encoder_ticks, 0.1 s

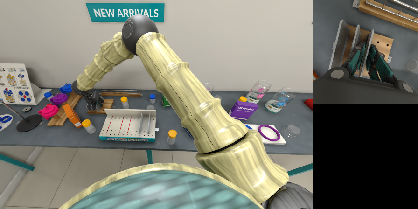R joints 113 -13 42 77 -75 -50 -80, 825 224 48, 37 -11 -92, -29 -96 -1, 15. Torso joints 653. Base. Camera 127 -21 682, 66 -18 -73, -26 -96 0
3332,1901,2523,2927,1190,1484,1133,15,653,0,0,2048

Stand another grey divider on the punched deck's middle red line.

3332,1900,2523,2926,1190,1483,1134,0,653,0,0,2048
